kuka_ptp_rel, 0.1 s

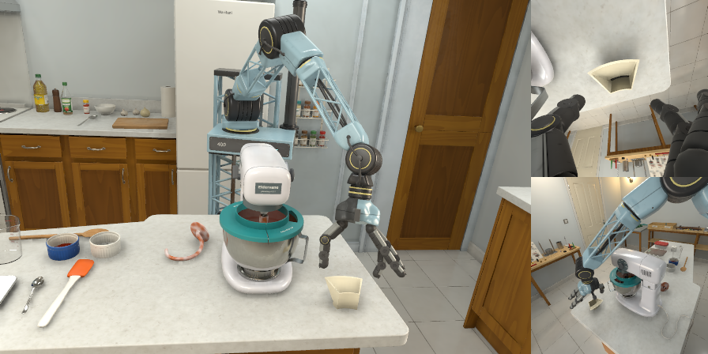R joints -24 50 17 85 -44 37 -13, 784 430 118, 34 -2 -94, 16 99 4, 114, tips 0 -72 176, 30 123 158, 0 65 178, -30 121 160. Torso joints 647. Camera 1677 272 675, -93 -9 -35, -12 99 6

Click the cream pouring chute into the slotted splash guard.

PTP_REL {A1 0.68, A2 -0.30, A3 0.57, A4 1.13, A5 -1.51, A6 -1.46, A7 -3.39}
GRIP(112.4)
SET_thumb({thumb_x 0.0, thumb_y 1.2, thumb_z 0.3})
